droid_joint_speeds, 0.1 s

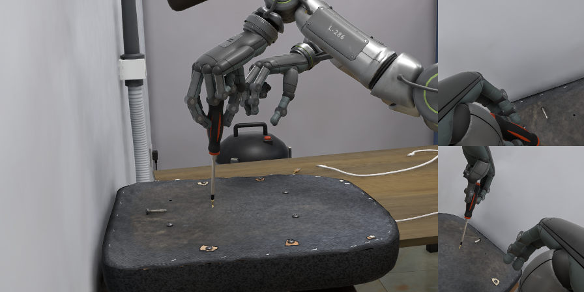R joints 48 12 81 48 -67 -18, 828 -82 374, 27 41 -87, 70 54 47, 44, tips 18 24 148, 28 86 149, 8 86 149, -12 48 79, -26 47 71. L joints 67 6 62 -14 -94 40, 890 181 417, 9 1 -100, -86 -50 -8, 20, tips 15 -37 147, 28 -73 149, 7 -77 149, -12 -50 67, -26 -49 61. Torso joints 480. Camera 677 1450 672, 16 -96 -23, -99 -15 -4

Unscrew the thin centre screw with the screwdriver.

[0.00, 0.00, 0.00, 0.00, 0.00, 0.00, 0.61, 0.000, 0.000, 0.000, 0.000, 0.000, 0.000, 0.000, 0.000, 0.000, 0.000, 0.000, 0.000, 0.000, 0.000, 0.000, 0.23, -0.12, -0.50, -0.37, -0.29, 0.94, 0.95, 0.000, 0.000, 0.000, 0.000, 0.000, 0.000, 0.000, 0.000, 0.000, 0.000, 0.000, 0.000, 0.000, 0.000, 0.000, -0.001]
